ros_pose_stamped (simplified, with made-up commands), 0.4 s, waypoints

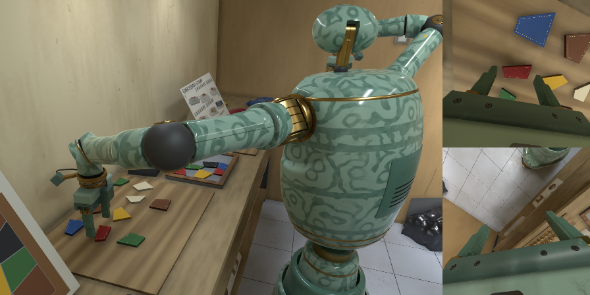R 307 -362 311, 0 0 -100, 0 100 0, 110. L 345 616 50, 0 0 -100, 67 -74 0, 71. Base. Camera -384 827 585, 69 -60 -40, -64 -77 4
right_pose: {position: {x: 0.3070, y: -0.3623, z: 0.3108}, orientation: {x: 0.000, y: 1.000, z: 0.000, w: 0.000}}
right_gripper: {position: 0.1100}
left_pose: {position: {x: 0.3446, y: 0.6157, z: 0.0497}, orientation: {x: 0.934, y: 0.357, z: 0.001, w: 0.001}}
left_gripper: {position: 0.0713}
base: {forward: 0.0000, left: 0.0000, turn_left: 0.000}

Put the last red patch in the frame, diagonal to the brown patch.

right_pose: {position: {x: 0.3071, y: -0.3625, z: 0.3106}, orientation: {x: 0.000, y: 1.000, z: 0.000, w: 0.000}}
left_pose: {position: {x: 0.3448, y: 0.6153, z: 0.0252}, orientation: {x: 0.934, y: 0.357, z: 0.000, w: 0.001}}
